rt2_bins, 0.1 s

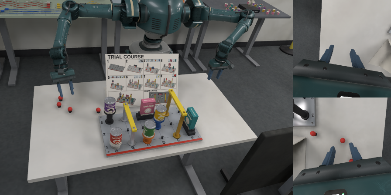R 381 -606 106, 40 10 -91, 23 -97 0, 45. L 402 254 140, -1 0 -100, 1 -100 0, 52. Base. Camera 1367 -590 934, -70 31 -65, 30 95 12

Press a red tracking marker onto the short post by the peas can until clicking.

0 123 116 120 127 130 129 152 128 128 128 128 128 128 134 128 128 128
